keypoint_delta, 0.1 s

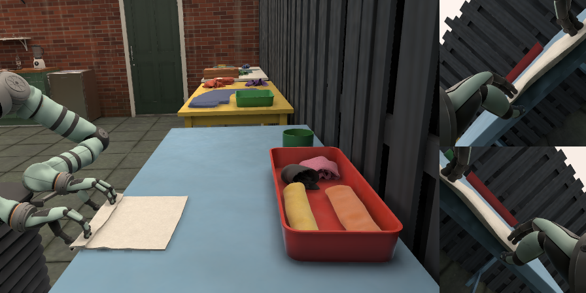R -338 421 717, 62 79 -3, 79 -62 -4, 27, tips 13 20 104, 18 59 106, 4 60 105. L -331 421 885, 62 79 -3, -79 62 4, 27, tips 13 -20 104, 18 -59 105, 4 -59 106. Base. Camera 425, -1 29 96, 100 4 0

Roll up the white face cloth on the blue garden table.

R502499500507495500494505500t500504500i500493499m500495500 L503498500505496500493506500t500496500i500504500m500506499 B500500500
